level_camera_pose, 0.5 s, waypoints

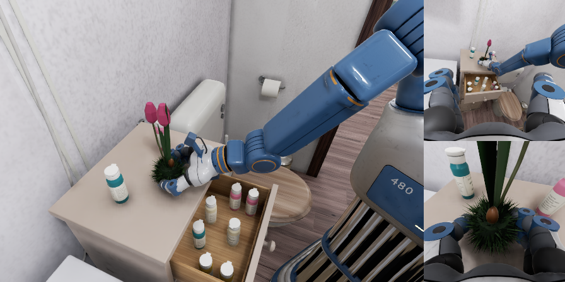R -89 437 399, -90 42 13, 15 0 99, 53, tips 0 -41 116, 15 31 117, -16 38 117. L 242 169 103, -69 21 70, 59 -40 70, 115, tips 0 72 116, 15 -71 117, -15 -71 117. Camera 1466, 1 65 76, 100 -1 0
R478609350410542513515500599053t500500500i500500500m500500500 L560542276431521570559460570115t500500500i500500500m500500500

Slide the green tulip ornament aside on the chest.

R478609350410542513515500599065t500492500i500509500m500507500 L561542276
